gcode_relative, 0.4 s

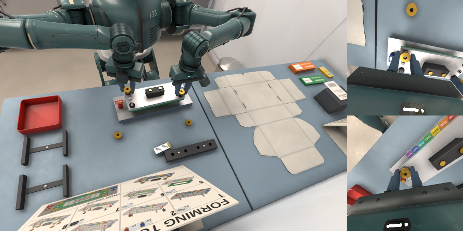R 341 -126 936, -2 1 -100, 56 83 0, 27. L 420 63 937, 0 0 -100, -11 -99 0, 26. Base. Camera 769 -237 1440, -43 36 -83, 45 88 16

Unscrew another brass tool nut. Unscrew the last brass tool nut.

T1 G91 G1 X-0.3 Y0.4 Z0.2 A-0.1 B-1.0 C50.5 S14.6
T2 G91 G1 X-0.4 Y-0.4 Z-0.1 A-0.2 B-0.4 C51.0 S14.5
